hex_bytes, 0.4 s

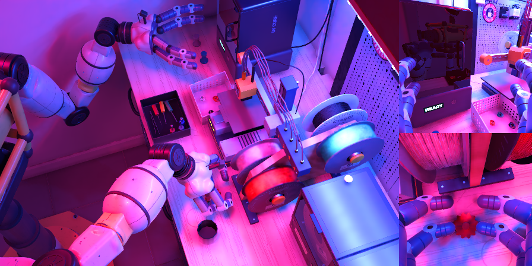R 34 1583 719, 50 87 6, 13 0 -99, 42, tips 29 -34 211, 29 34 211, -29 34 211, -29 -34 211. L -55 1374 1251, 99 -3 -12, -12 0 -99, 202, tips 29 117 235, 29 -117 235, -29 -117 235, -29 117 235. Camera 1622, -2 86 52, 100 3 0

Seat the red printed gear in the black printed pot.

7E67E186C800800800ED58008A380A80073B8008007337FF8008CD803800800800800800800000800800800800800800800800800800800800
